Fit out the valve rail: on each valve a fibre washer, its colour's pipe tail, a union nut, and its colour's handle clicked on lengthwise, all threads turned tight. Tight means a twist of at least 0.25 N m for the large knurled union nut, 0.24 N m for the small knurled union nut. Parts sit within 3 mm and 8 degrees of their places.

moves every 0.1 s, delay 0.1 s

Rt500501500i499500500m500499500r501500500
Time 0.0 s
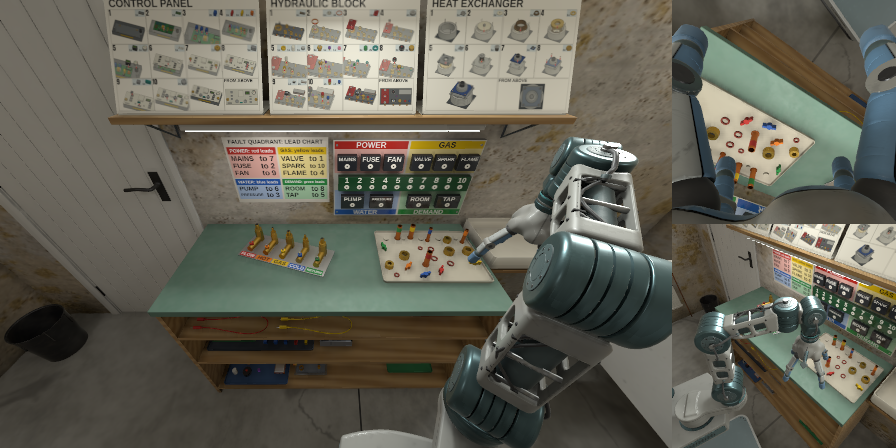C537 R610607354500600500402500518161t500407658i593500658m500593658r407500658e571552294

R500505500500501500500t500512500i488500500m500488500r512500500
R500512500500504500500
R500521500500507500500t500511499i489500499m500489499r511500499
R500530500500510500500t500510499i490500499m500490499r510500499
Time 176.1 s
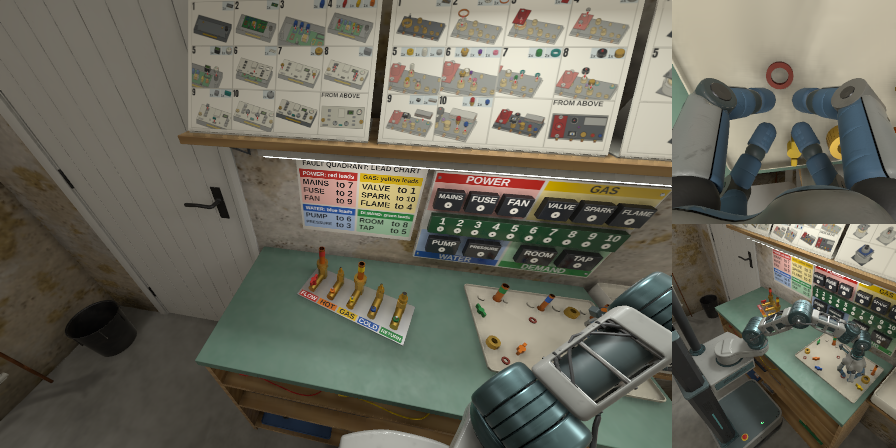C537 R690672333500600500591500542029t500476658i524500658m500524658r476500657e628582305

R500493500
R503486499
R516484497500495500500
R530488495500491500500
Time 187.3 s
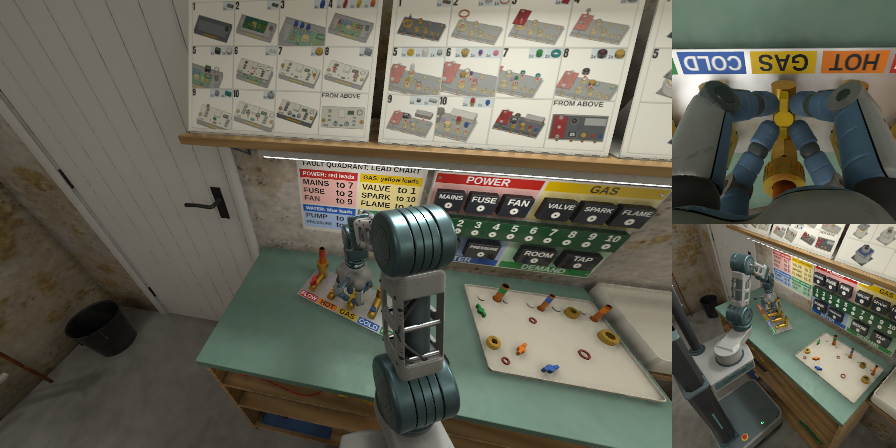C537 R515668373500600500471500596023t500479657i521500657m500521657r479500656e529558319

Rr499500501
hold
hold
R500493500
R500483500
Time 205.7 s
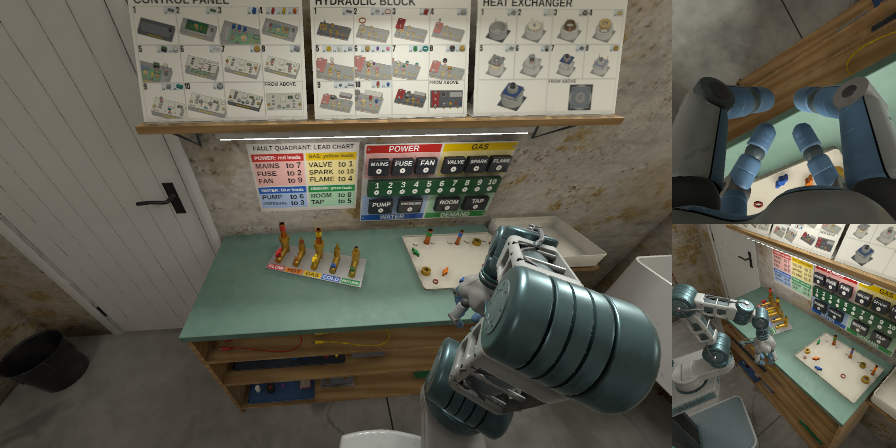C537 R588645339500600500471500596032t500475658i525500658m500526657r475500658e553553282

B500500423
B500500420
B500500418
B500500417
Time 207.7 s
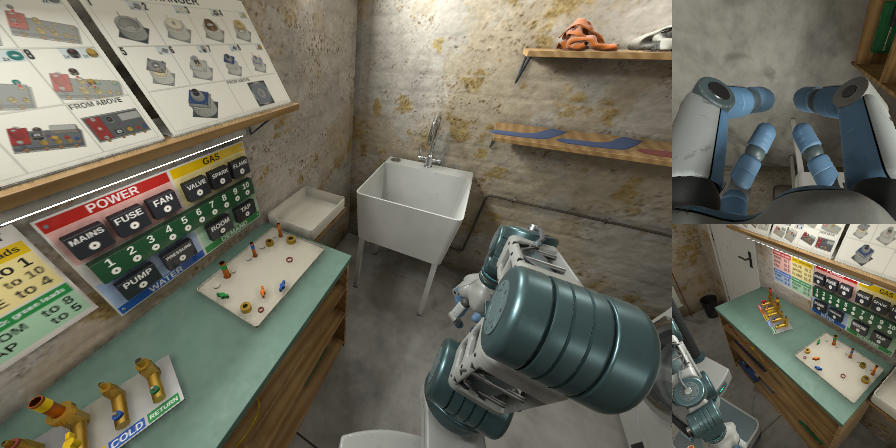C537 R588645339500600500470500596032t500475658i525500658m500526657r475500658e552553282

hold
hold
B501500501
B503500507
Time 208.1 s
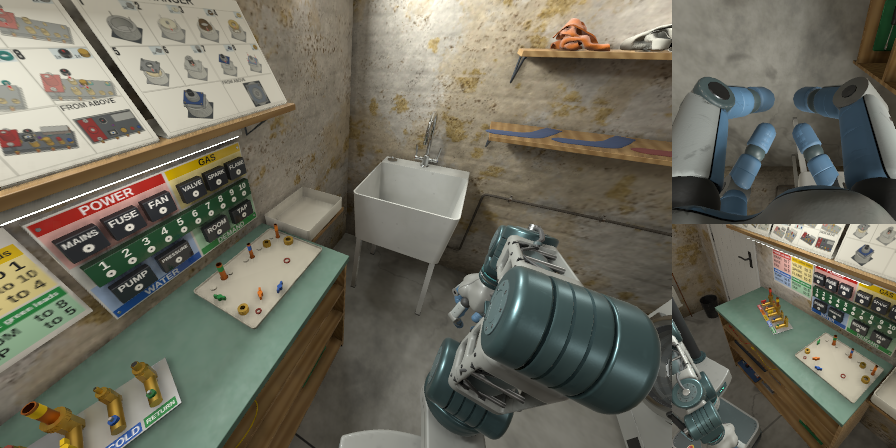C537 R588645339500600500470500596032t500475658i525500658m500526657r475500658e552553282

B506500517
B510500528
B513500536
R499500501 B516501544
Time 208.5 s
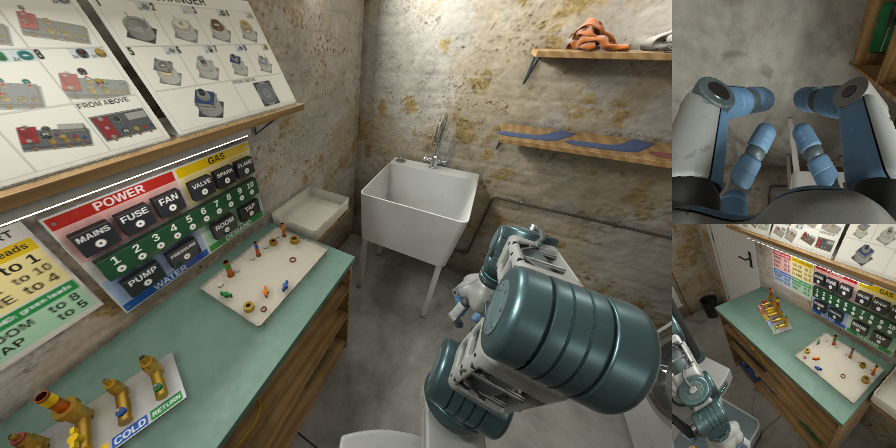C537 R588645339500600500471500596032t500475658i525500658m500526657r475500658e552553282

B520501552
B523501559
B525501565
B527502571
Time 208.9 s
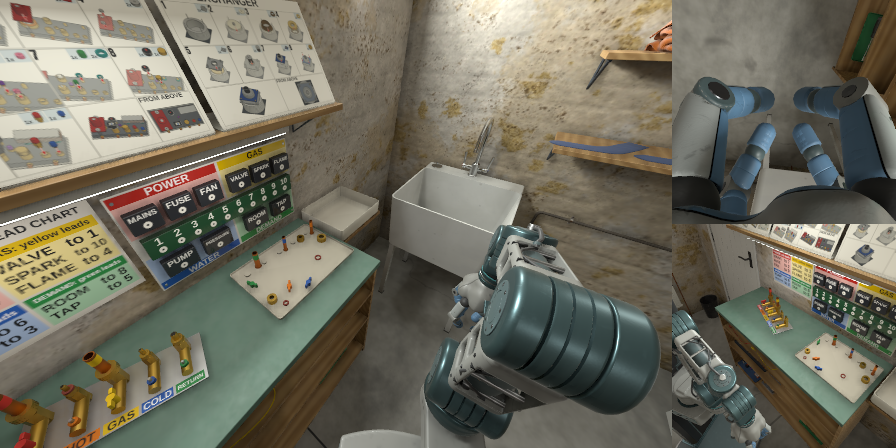C537 R588645339500600500470500596032t500475658i525500658m500526657r475500658e552553282

R499500500 B528502575
B529502577
B530502579
B530502581
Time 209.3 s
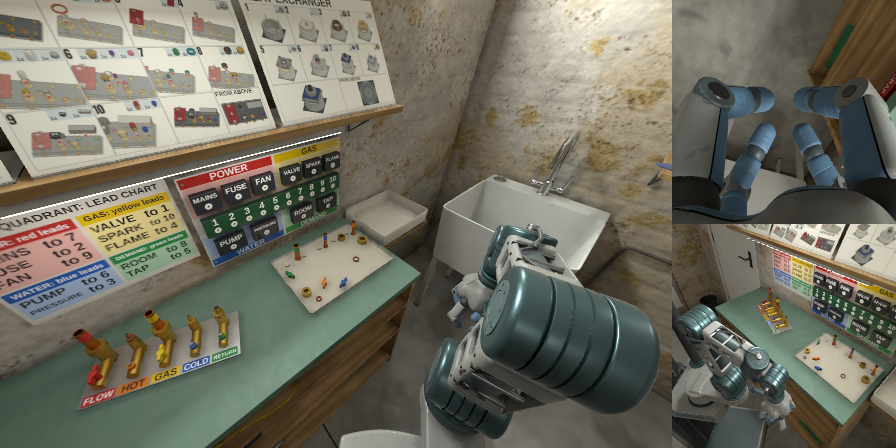C537 R588645339500600500470500596032t500475658i525500658m500526657r475500658e552553282

B530502580
B530502578
B528502575
B526502571
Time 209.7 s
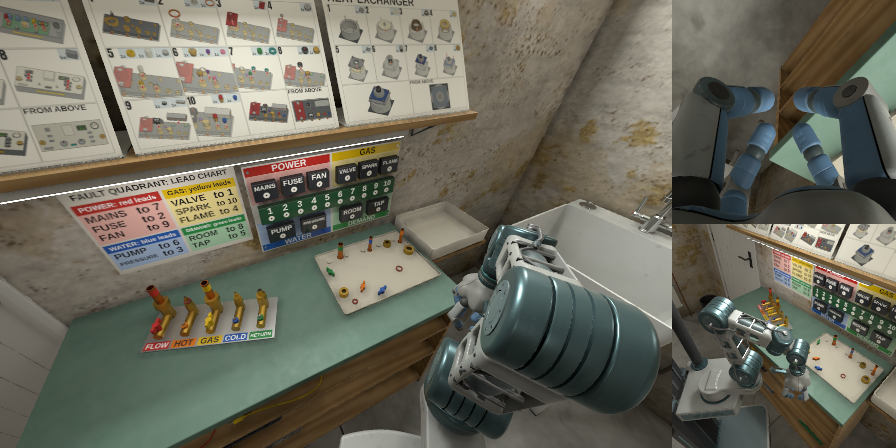C537 R588645339500600500470500596032t500475658i525500658m500526657r475500658e552553282

B525502565
B523502558
B519501550
B516501542
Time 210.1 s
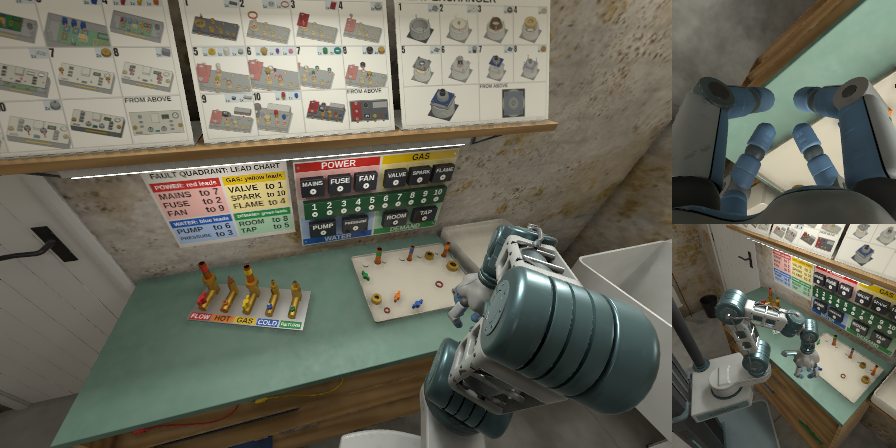C537 R588645339500600500470500596032t500475658i525500658m500526657r475500658e552553282

R501499499 B513501535
R501500500 B510501526
B506501516
R501500499
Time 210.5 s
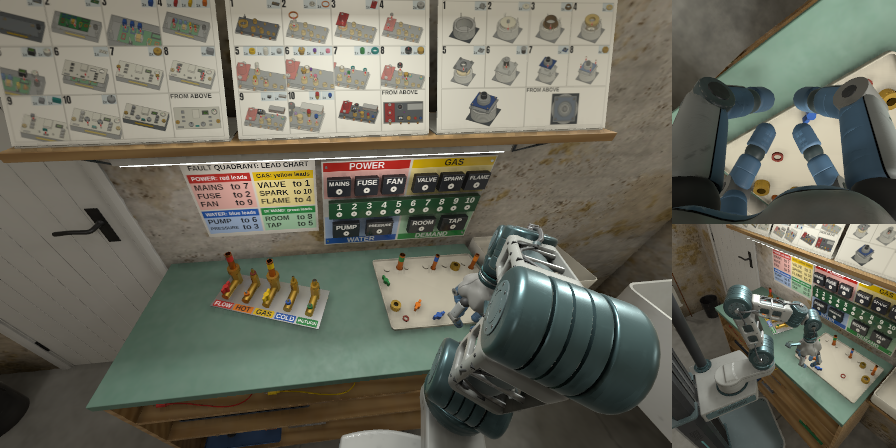C537 R588645339500600500470500596032t500475658i525500658m500526657r475500658e552553282

B500501502
B500501503
B501501505
B502501506
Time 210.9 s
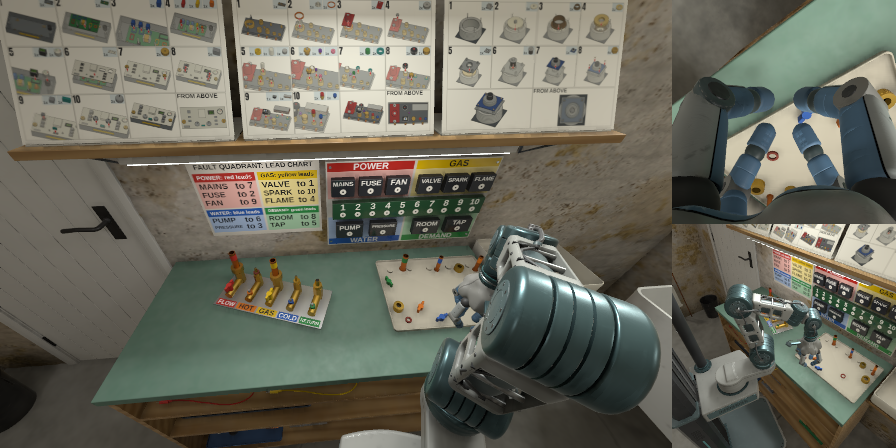C537 R588645339500600500471500596032t500475658i525500658m500526657r475500658e552553282

B503501507
B503501508
B503501510
B504501511
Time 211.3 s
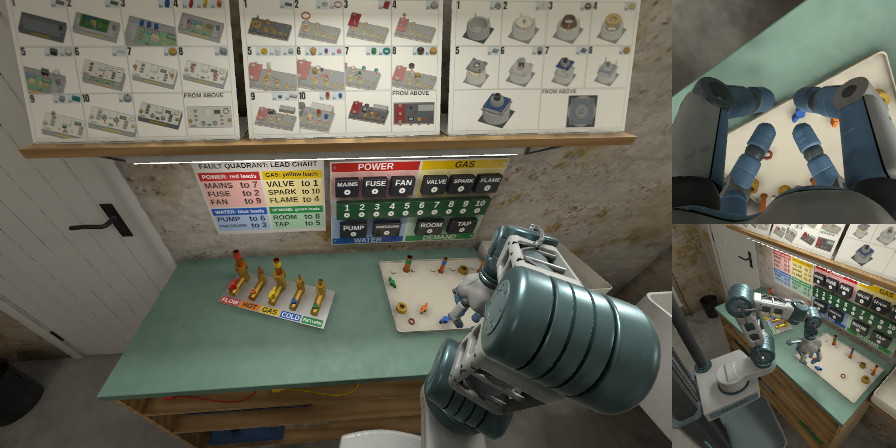C537 R588645339500600500471500596032t500475658i525500658m500526657r475500658e552553282

B505501512
B505501512
B505501513
B505501514
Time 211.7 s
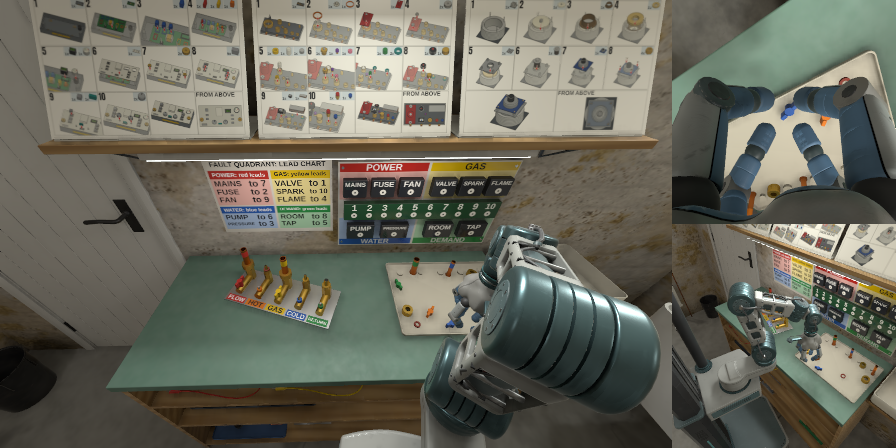C537 R588645339500600500470500596032t500475658i525500658m500526657r475500658e552553282

B506501515
B506501515
B506501516
B506501516
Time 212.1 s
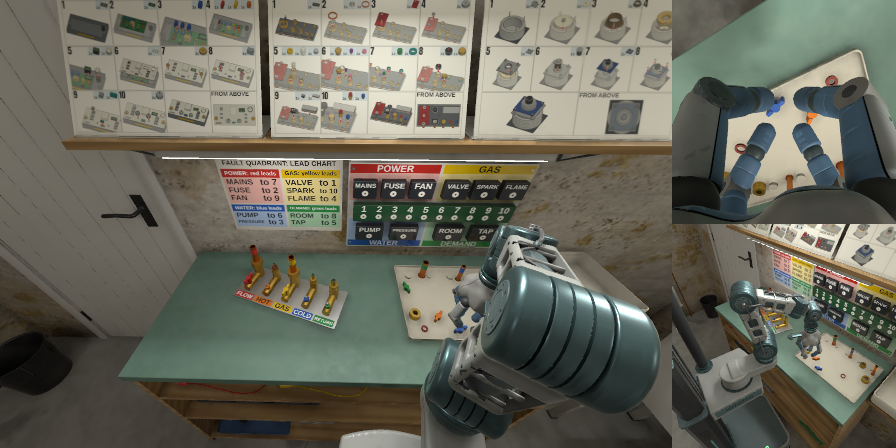C537 R588645339500600500470500596032t500475658i525500658m500526657r475500658e552553282

B507501517
B507501517
B507501517
B506501516
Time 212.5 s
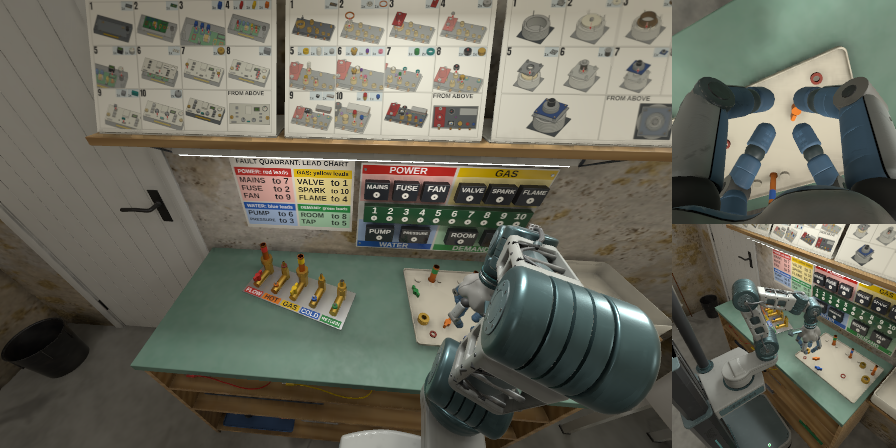C537 R588645339500600500470500596032t500475658i525500658m500526657r475500658e552553283

B506501516
B506501516
B506501516
B506501515
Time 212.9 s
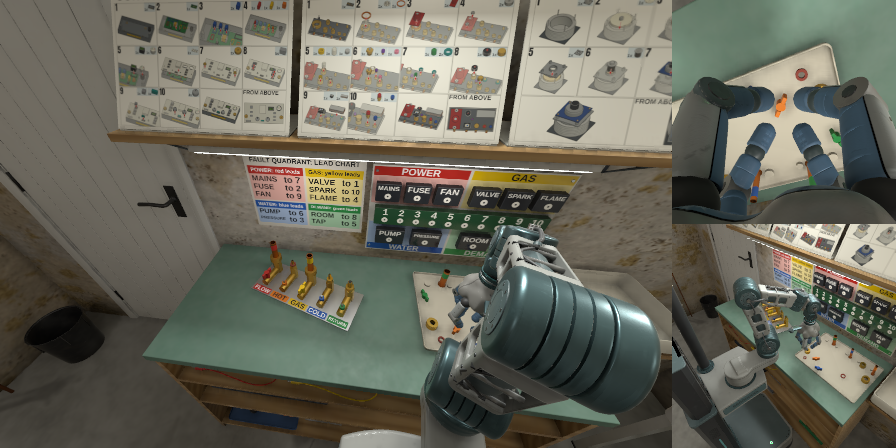C537 R588645339500600500470500596032t500475658i525500658m500526657r475500658e552553282

B505501515
B505501514
B505501513
B504501512
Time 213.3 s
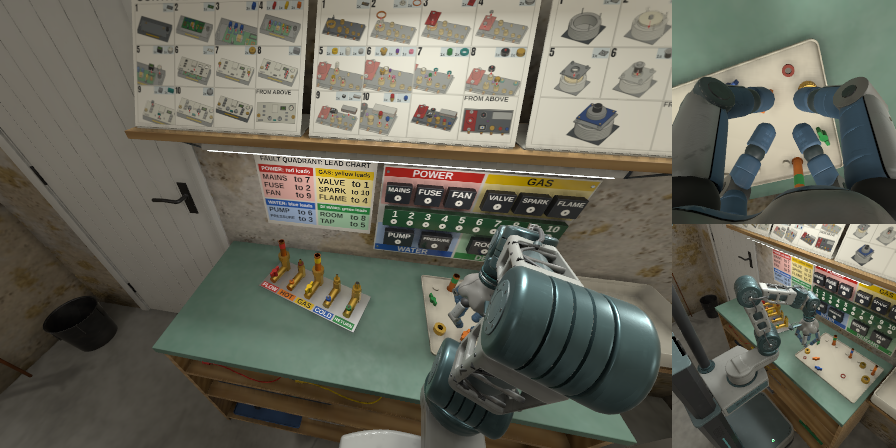C537 R588645339500600500471500596032t500475658i525500658m500526657r475500658e552553282

B503501510
B503501510
B503501509
B502501507
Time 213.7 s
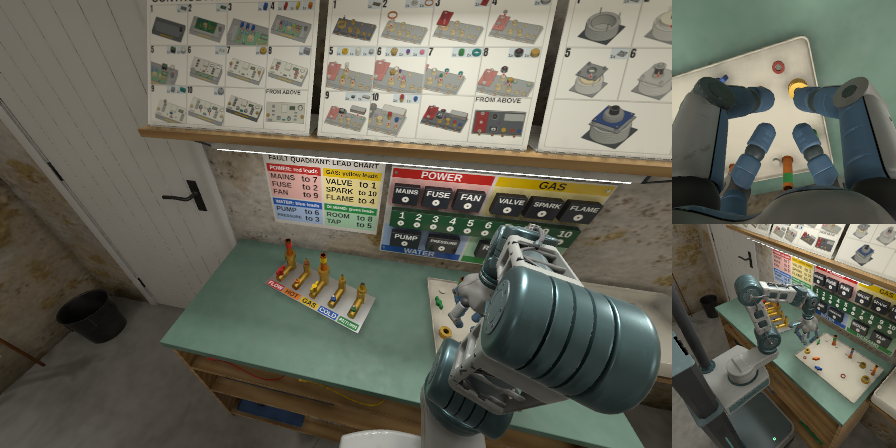C537 R588645339500600500471500596032t500475658i525500658m500526657r475500658e552553283

B502501505
B501501505
hold
hold
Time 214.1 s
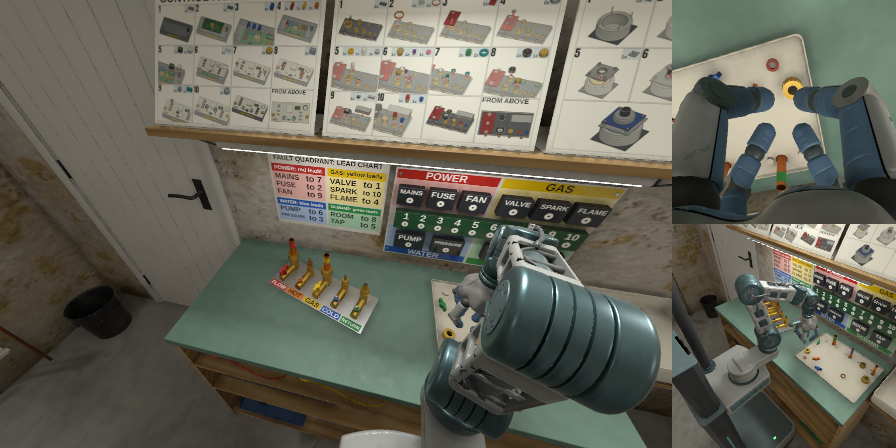C537 R588645339500600500470500596032t500475658i525500658m500526657r475500658e552553282

hold
hold
B500500500
hold
hold
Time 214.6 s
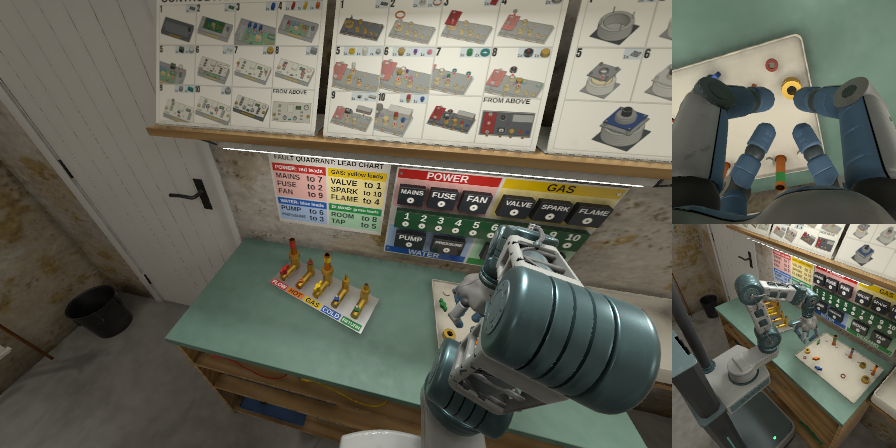C537 R588645339500600500471500596032t500475658i525500658m500526657r475500658e552553282

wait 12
R507500502t500502499i497500499m500497499r503500499
R516501504t500507497i489500496m500489496r511500496
R528502507t500503499i495500498m500496498r505500498
R537503509500501500500t500507497i488500495m500489495r512500495
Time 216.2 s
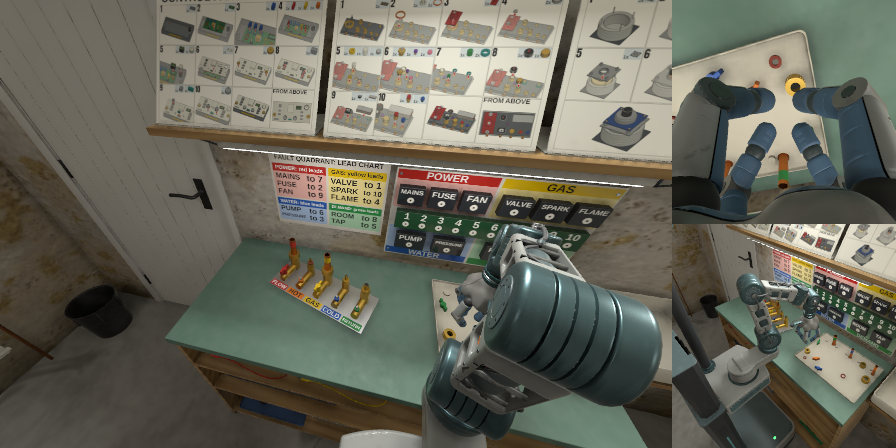C537 R591645340500600500471500596027t500477656i522500657m500523656r478500657e555553284

R544503511t500496502i504500502m500504502r496500502
R549503512t500501499i497500499m500497499r503500499
R550503512t500496502i507500503m500506503r493500503
R550504512i505500502m500504502r495500502
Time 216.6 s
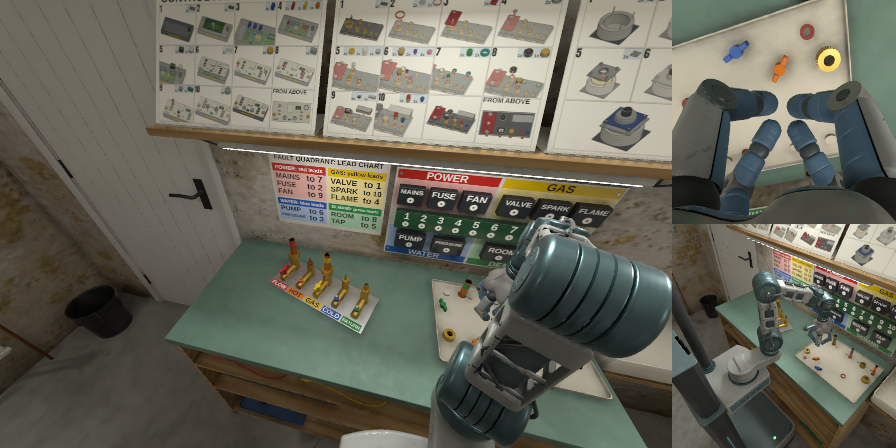C537 R609646344499600499471500596021t500478656i518500655m500519655r482500655e567552294

R550504512501501499500t500498502
R551503512
R551503512m500501501
R550503513500501499500
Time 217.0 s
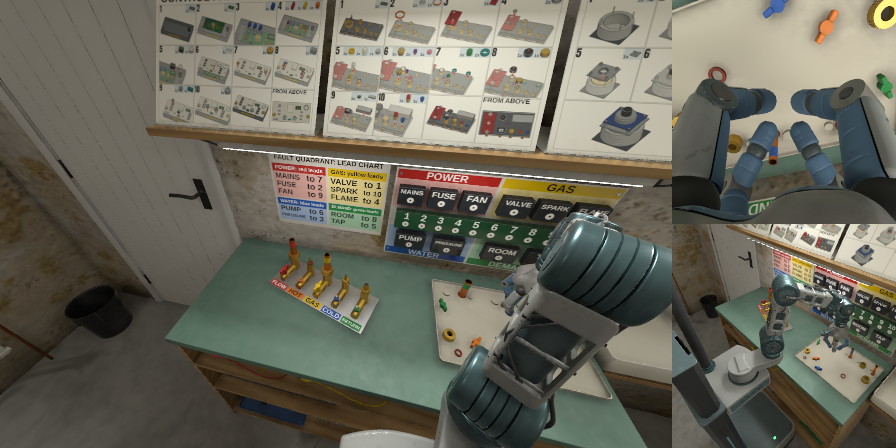C537 R630648350499600500472500596026t500477657i522500657m500522657r478500657e583555303

R550504513
R550504512
R550503512501501499500
R550503513
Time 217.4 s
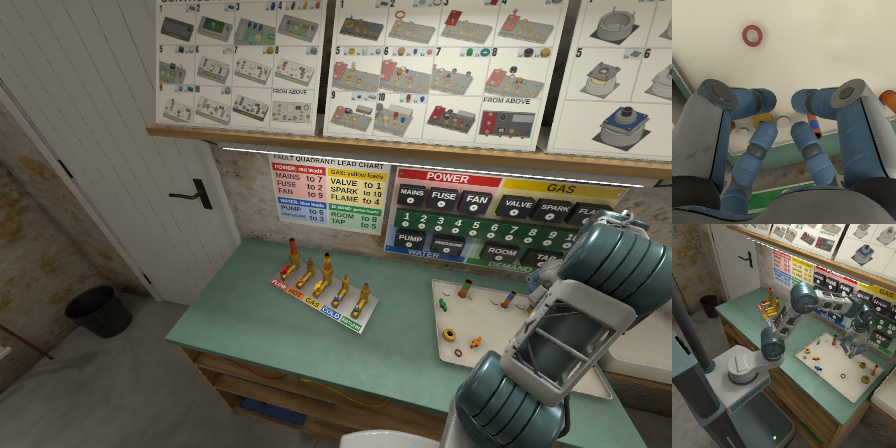C537 R651649355499600499473501596027t500477658i523500657m500523657r477500657e600563310

R550503513
R550504512501501500500
R546508512
R538514510
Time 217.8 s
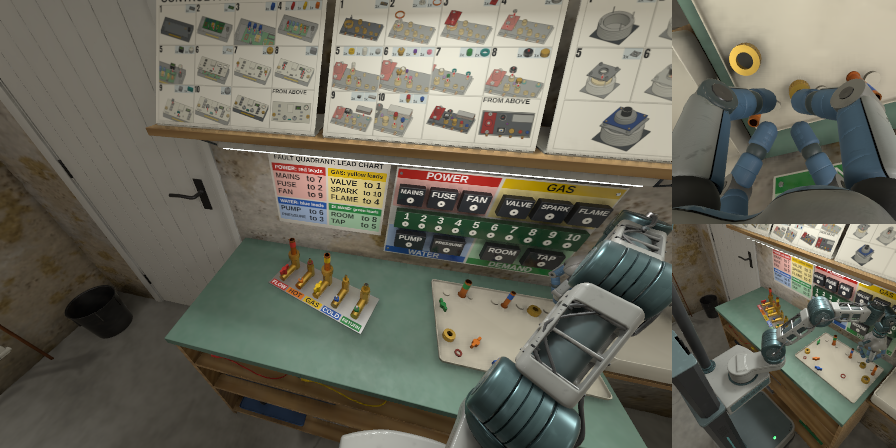C537 R672651361499600499474500597027t500477658i523500657m500523658r477500657e617577316

R523517506
R510515503
R502508502
hold
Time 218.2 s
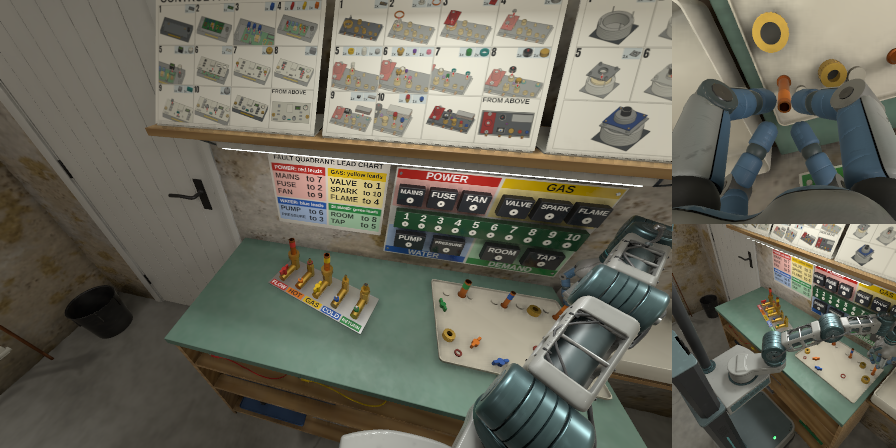C537 R683657363499600500475500597027t500477658i523500657m500523658r477500657e627593319

hold
hold
R500508500
R501516500
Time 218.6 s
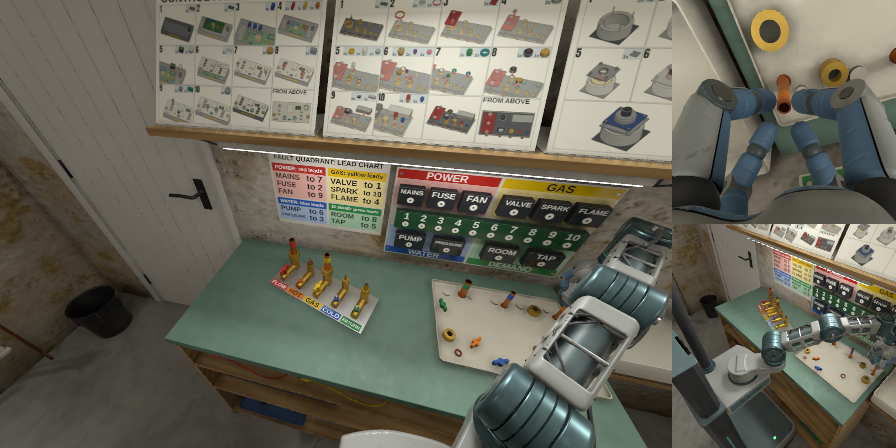C537 R683658364500600500475500597027t500477658i523500657m500523658r477500657e627593319

R500523500
R500525500
R500523500
R500519500
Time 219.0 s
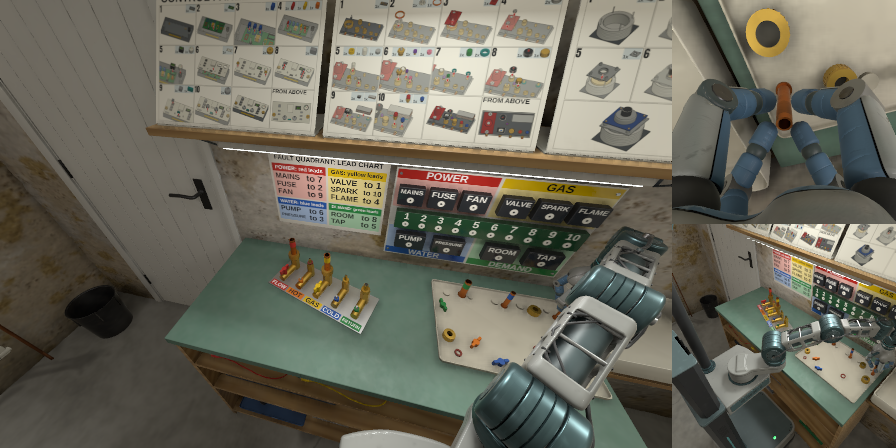C537 R683666364499600500475500597027t500477658i523500657m500523658r477500657e627594320

R500511500500500499500
hold
hold
Rt500505500i496500500m500495500r504500500
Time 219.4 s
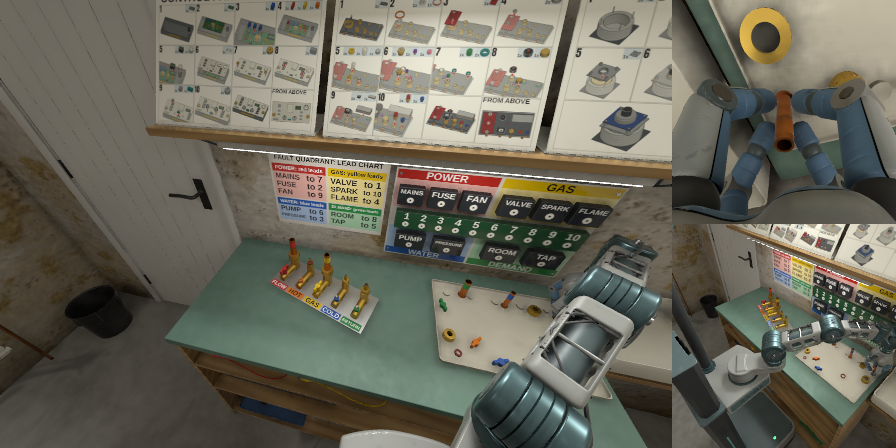C537 R683672364500600500474500597027t500477658i523500657m500523658r477500657e627595320

hold
Rt500505500i496500500m500495500r504500500
Rt500505500i496500500m500495500r504500500
Rt500505500i496500500m500495500r504500500
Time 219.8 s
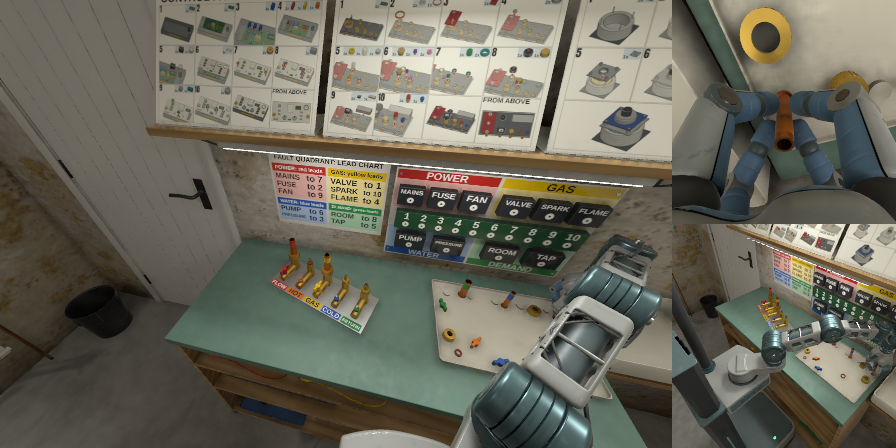C537 R683672364500600500475500597018t500482658i519500657m500519658r481500657e627595320

Rt500506500i496500500m500495500r504500500
Rt500501499i496500500m500499499r504500500
Rt500500499i501500500m500500499r504500500
Rt500504498i497500499m500495498r502500499
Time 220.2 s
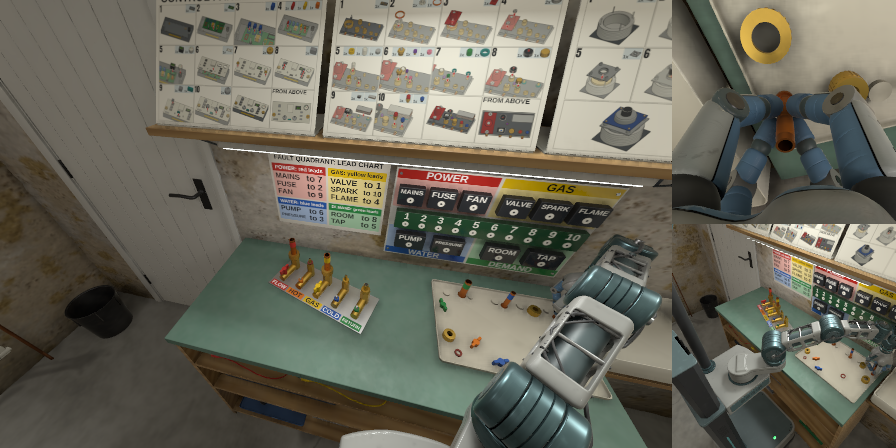C537 R683671364500600500475500597012t500485658i516500658m500516659r484500657e627595320

Rt500509497i491500495m500489495r507500496
Rt500512495i485500492m500484492r512500493
Ri486500493
Rm500484492
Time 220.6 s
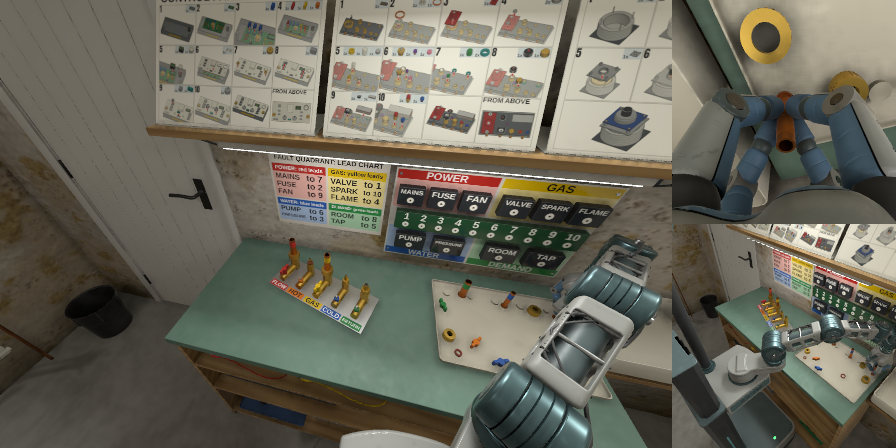C537 R683672364500600500475500597010t500487658i515500657m500515658r486500657e627595320

hold
Ri487500493r512500493
Rm500484492
Ri486500493r513500493
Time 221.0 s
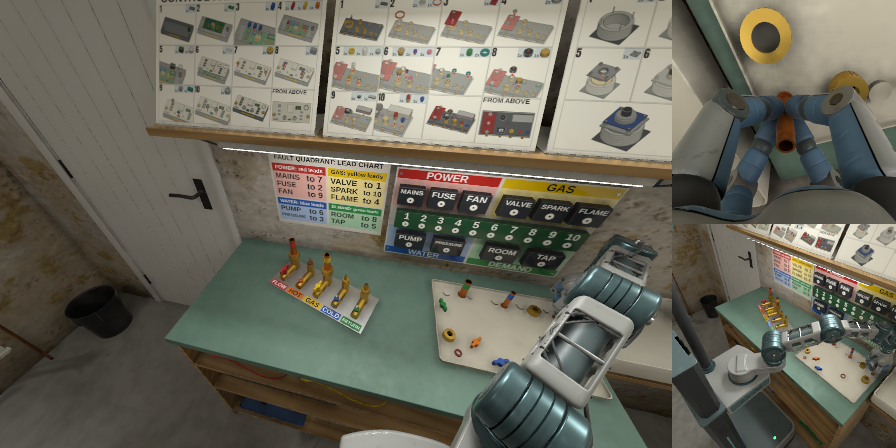C537 R683672364500600500475500597009t500487658i515500657m500515658r486500657e627595320

R500498500t500511494i486500492m500483491
R500492500
R498483500
R490473501
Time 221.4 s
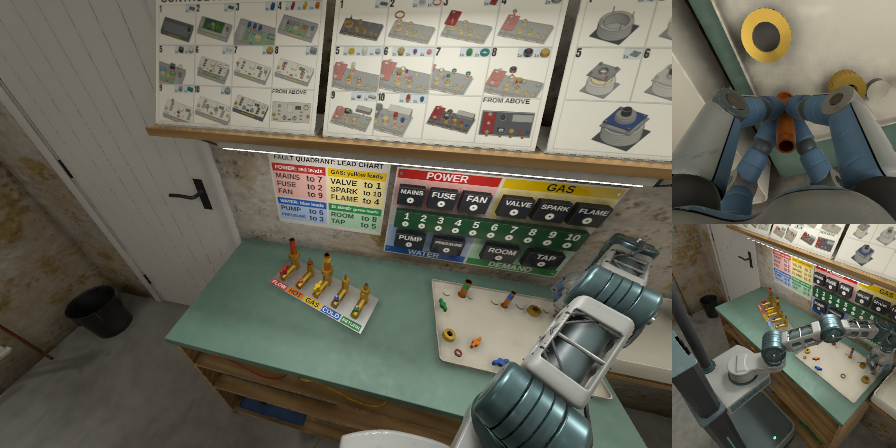C537 R683669363500600500475500597009t500487657i515500657m500515658r486500657e627594320

R479467502
R464474504
R451485505
R445492506
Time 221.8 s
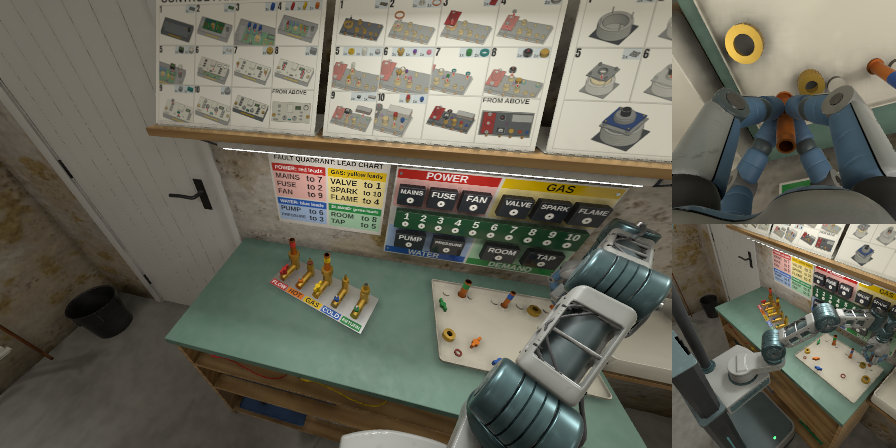C537 R672659365500600500475500597009t500487657i515500657m500515658r486500657e619583319

R445494505
R446495505
R445495505
R445495505
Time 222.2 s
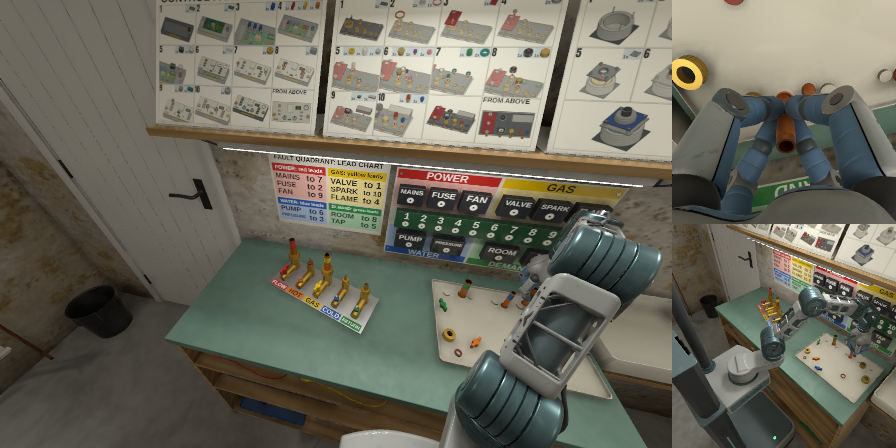C537 R649656367501600501475500597009t500487657i515500657m500515658r486500657e603568318

R445495505
R446495506
R446495506
R445495505
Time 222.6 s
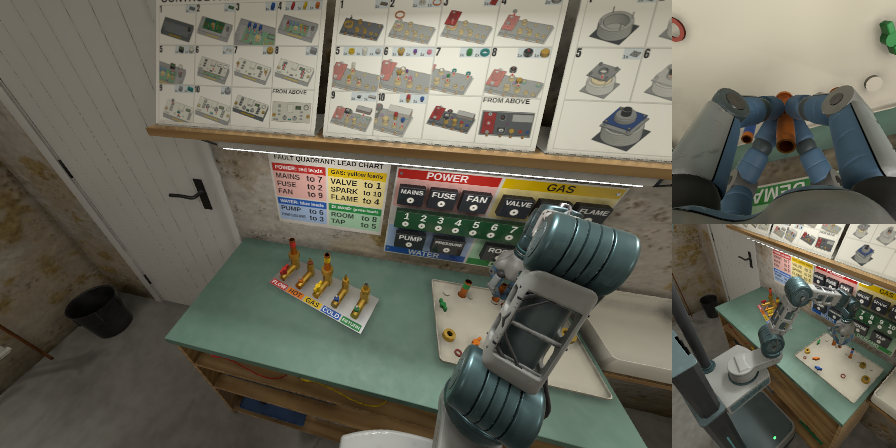C537 R626654369501600500475500597009t500487657i515500657m500515658r486500657e588561316

R445495505
R445495506
R446495506
R446495505
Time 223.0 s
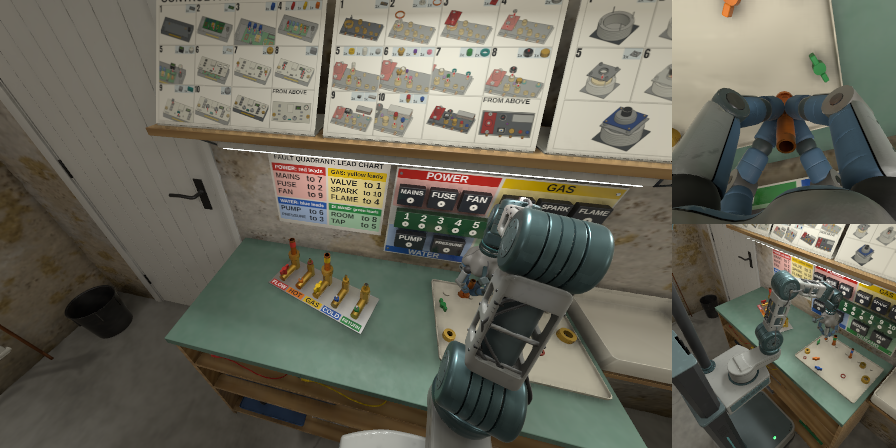C537 R603652371501600500475500597009t500487657i515500657m500515658r486500657e574556313

R446495505e469496496
R445495505
R445495506
R446495506
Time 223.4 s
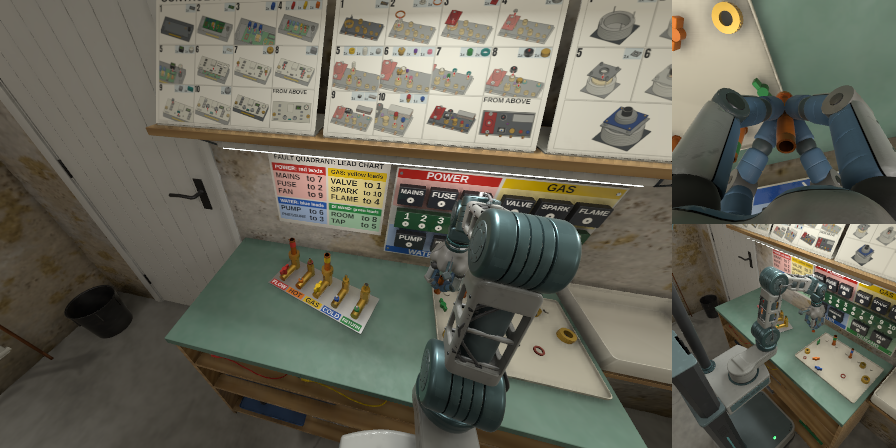C537 R580650373501600500475500597009t500487657i515500657m500515658r486500657e561554310

R446495505
R446495505
R446495506
R446495506
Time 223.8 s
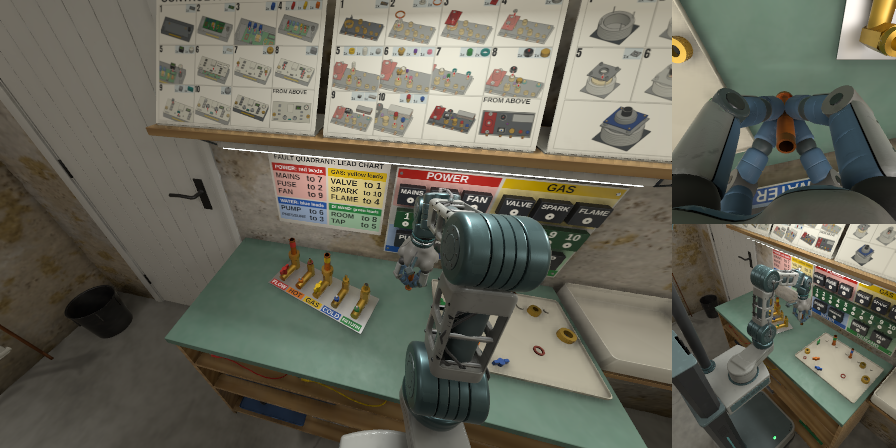C537 R557648375501600500475500597009t500487657i515500657m500515658r486500657e551554309

R445496505
R445496505
R446495506
R446495505t500510495i486501492m501483491r513501492
